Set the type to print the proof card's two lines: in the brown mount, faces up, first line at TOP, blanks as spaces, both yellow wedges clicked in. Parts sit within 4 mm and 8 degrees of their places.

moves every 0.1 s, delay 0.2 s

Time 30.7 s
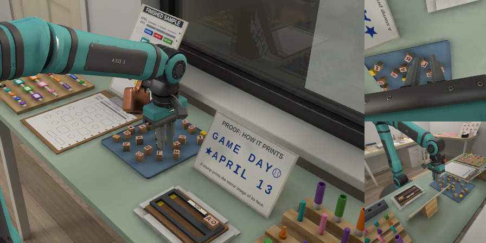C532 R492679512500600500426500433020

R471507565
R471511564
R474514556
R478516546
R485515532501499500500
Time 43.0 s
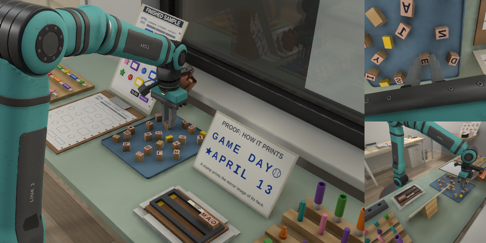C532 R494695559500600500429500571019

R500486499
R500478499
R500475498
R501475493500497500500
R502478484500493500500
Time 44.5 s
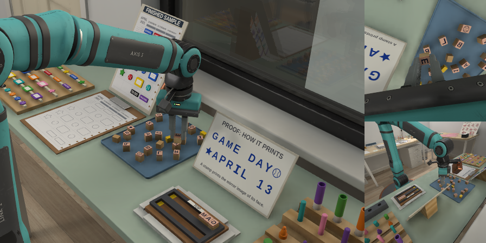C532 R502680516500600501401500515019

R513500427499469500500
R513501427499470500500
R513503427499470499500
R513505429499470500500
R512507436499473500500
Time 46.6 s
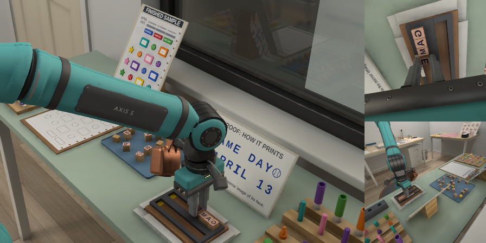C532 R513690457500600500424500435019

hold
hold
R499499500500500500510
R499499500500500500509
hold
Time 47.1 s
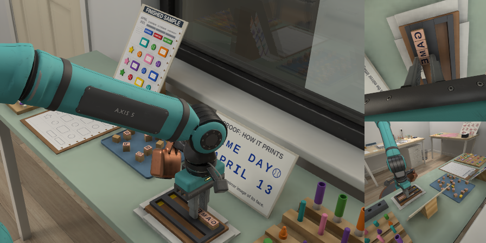C532 R513691457500600500424500435019

hold
R500498499
R500493499
R499486500
R495481505500502500500
R490479512500505500500
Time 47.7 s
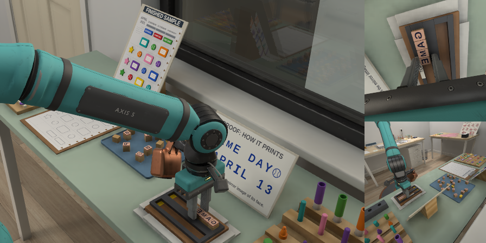C532 R513690457500600500424500435028

R483480523500509500500
R476482534500514500500
R468486545500518500500
R462490553500521500500
R459494557501523500500
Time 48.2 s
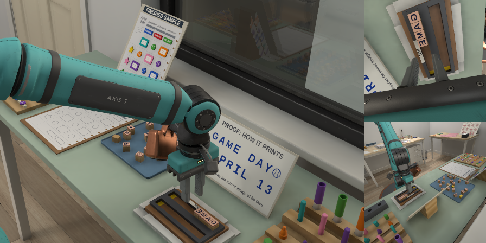C532 R508682464500600500418500443028

R458497558501524500500
R458499559501524501500
R458499559501524501500
R458500559501524501500
R457500559501524500500
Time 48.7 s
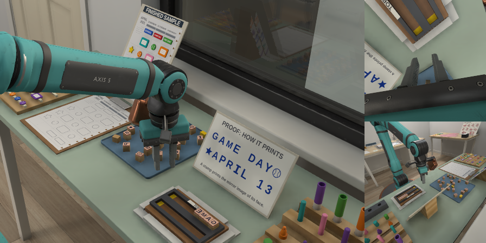C532 R491679489500600499403500474028

R457501559501524500500
R458504559501524500500
R458508559501524501500
R459511558501524501500
R463514552501521500500
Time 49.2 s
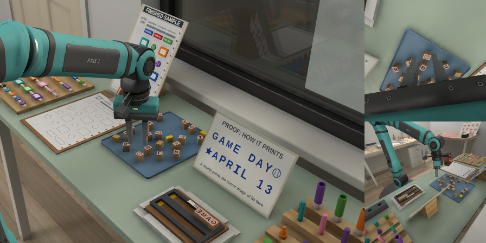C532 R472680515501600499401501512028

R469516542501518500500
R478515530501512500500
R486512519501508501500
R493507509501504501500
R497502503
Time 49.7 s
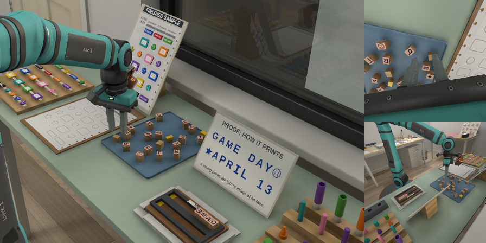C532 R457686537501600499409501541028

hold
hold
R500505499500499500500
R500511499
R500516499
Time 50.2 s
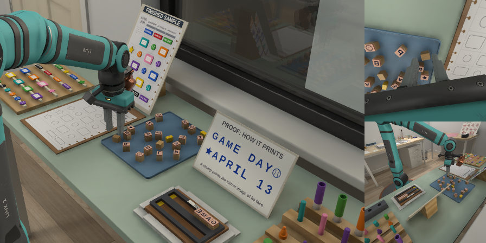C532 R455688539500600500410500544028

R500516500
R500510499
R500504499
hold
R500499499501499500472
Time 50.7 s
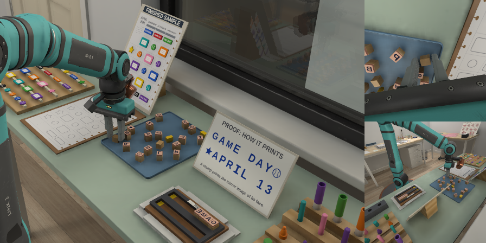C532 R456694540500600500410500544028

hold
hold
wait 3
R499493499
R499486499
R500478499
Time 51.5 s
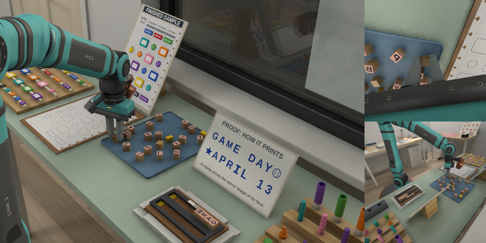C532 R456695539500600501410500543019

R501475499500501500500
R504476494500504500500
R508478487499509500500
R515481477500516500500
R522483468500523500500
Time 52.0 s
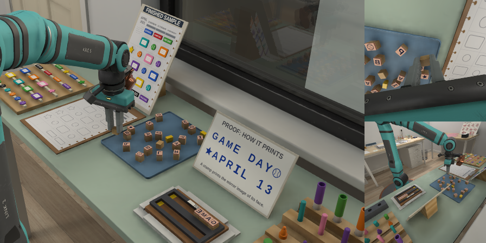C532 R456687539500600501410499543019

R529488456500531499500
R534491448499536499500
R537495444499539499500
R539497443499540500500
R539499443499541499500
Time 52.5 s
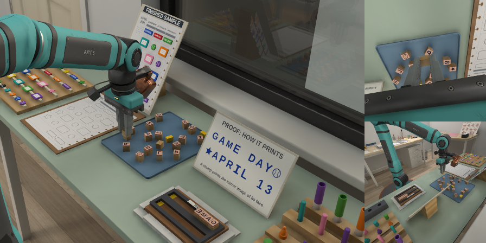C532 R466680524500600501433499574019

R539499443499541499500
R539499442499541499500
R539499442499540499500
R539501442499540499500
R539502443499540499500
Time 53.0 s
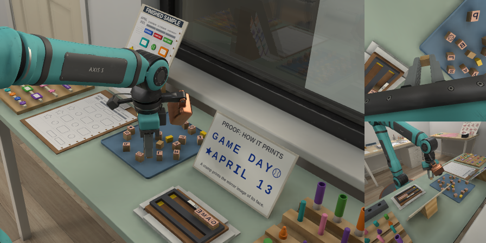C532 R484679499499600501490499600019

R539504443499541499500
R538505444499540499500
R534507450499535500500
R528508458499529500500
R520507470499521500500
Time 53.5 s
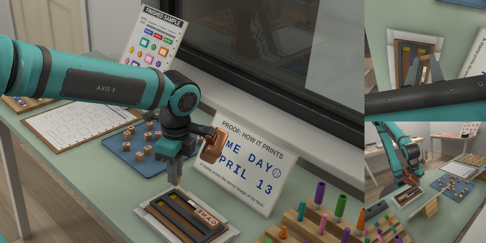C532 R499680476500600501546499589019

R513506481499514499500
R506503490
hold
hold
hold
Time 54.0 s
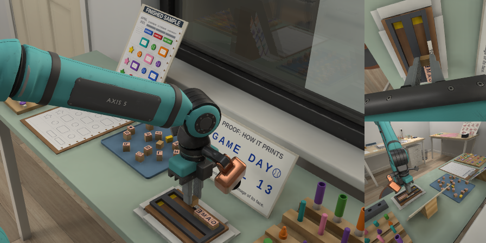C532 R510684461500600500575500566019

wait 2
R500505499
R500510499
R500514499
R500512500
R500510499
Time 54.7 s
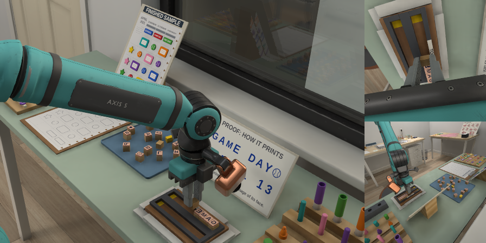C532 R510685460500600500575500566019

R500507499
R501505498
hold
R500501498
hold
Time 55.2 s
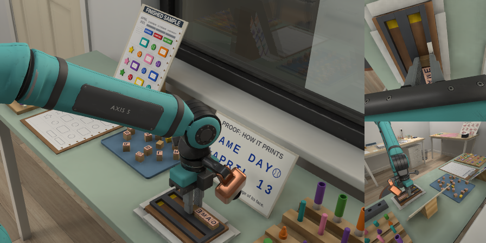C532 R510690460500600500575500566019

hold
R500500499499500500510
R500500499499500500509
hold
R499499500
R499495500
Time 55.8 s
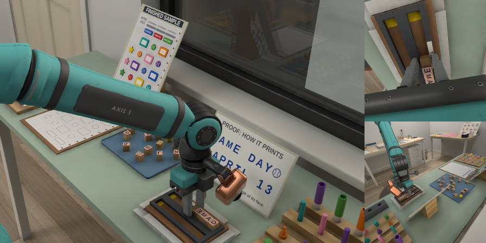C532 R511691460500600499575500566028

R499489500
R498483503501500500500
R495479509501501501500
R490479519502502501500
R486480531502503502500
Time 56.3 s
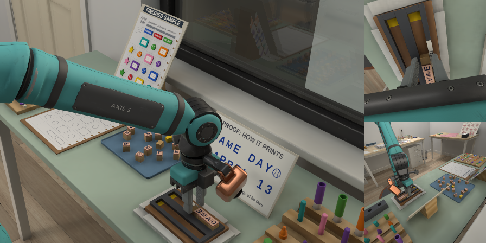C532 R511688460500600499575500566028

R482484544503504503500
R479488556504506503500
R477492563505506503500
R476496566505507504500
R478498568506506504500
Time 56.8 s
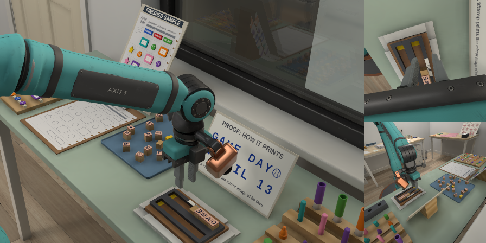C532 R505680475497600503579500562028

R480499569506507504500
R481499569506507504500
R482499569506507503500
R483500570506506503500
R485499570506506503500
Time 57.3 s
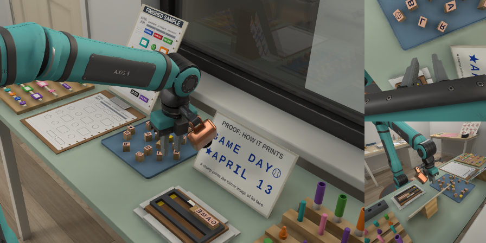C532 R495679505493599511585500553028

R487500571506507503500
R489502571506507503500
R490505571506507503500
R492508571506507503500
R493512566506506503500
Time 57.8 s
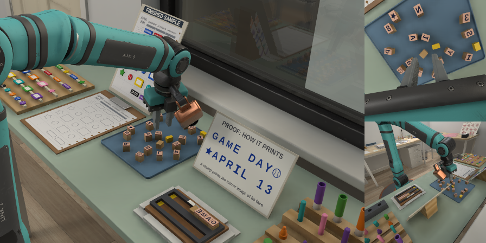C532 R489680537490598519590500544028

R495514558506505502500
R497515544505504501500
R498513529
R499509516502502500500
R500504507
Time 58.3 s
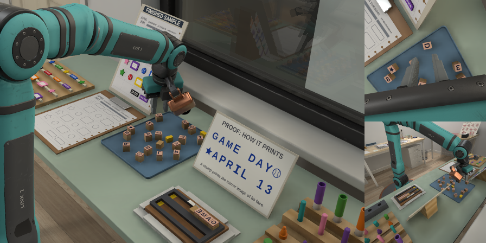C532 R486685565489596527593501536028

hold
hold
hold
R500505499
R499510499
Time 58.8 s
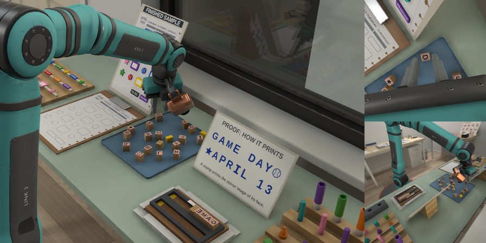C532 R486688569489595529594500535028

R499516499
R499516500
R500511500
hold
hold
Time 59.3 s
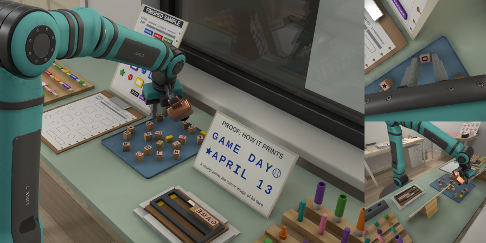C532 R486693569489595529594500535028

R500499499500501500472
hold
hold
hold
hold
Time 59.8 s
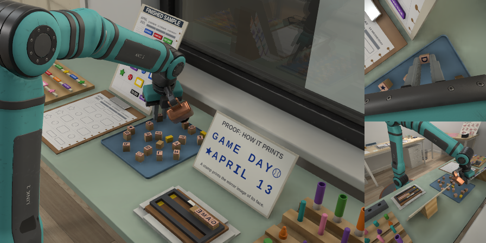C532 R486694569489595529594500534019

hold
R499493499
R499486499
R499478499
R499475498500499500500
R498475494501495500500
R495478488500489500500
R491481478500479500500
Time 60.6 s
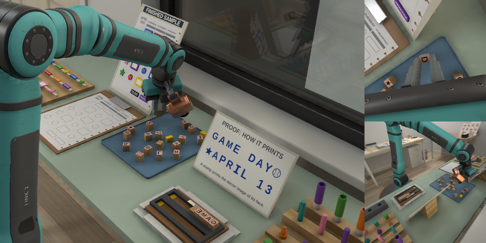C532 R486688569490595529594500534019

R487484468500470500500
R485488456500460501500
R484491447500454500500
R485495442500450500500
R487497440500448500500
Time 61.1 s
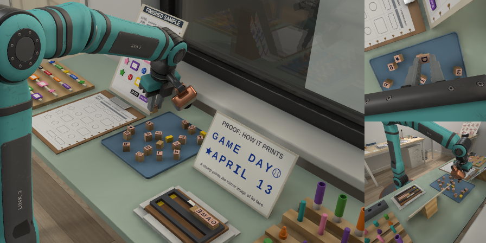C532 R482680558480595524576500565019

R491499439499448500500
R495499439499448500500
R499499439499448500500
R503499439499448500500
R507499439499448500500
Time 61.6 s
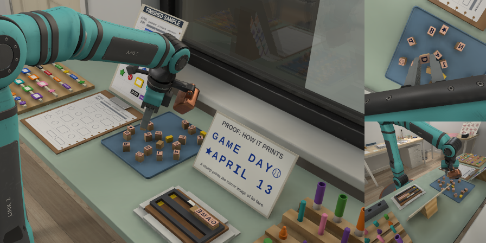C532 R477679532469595503507499600019

R511499440499448500500
R515499441499448499500
R519499442500448499500
R522499443500448499500
R526499445499447499500
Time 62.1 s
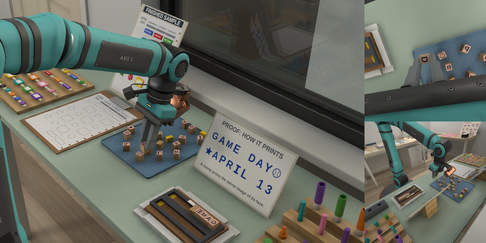C532 R480679505477595480433499574019

R529500448499447499500
R532501450499448499500
R535503452500448499500
R536505454500449499500
R534506461500454499500
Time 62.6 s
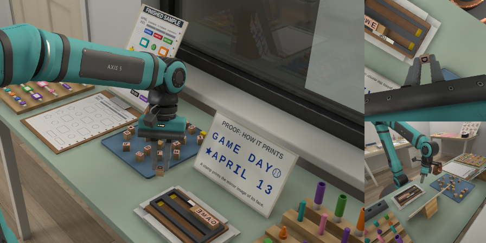C532 R490679484496595470401499510019

R529507469499462499500
R521507479499473499500
R514505487500483499500
R507503493500491499500
hold
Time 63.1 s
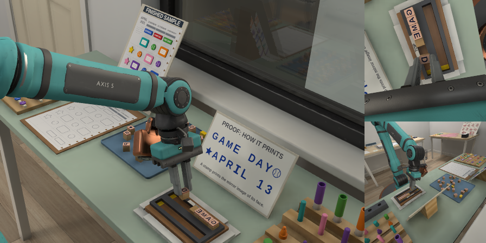C532 R505682466516595475418499443019

hold
hold
R501504499
R501509499
R501512499
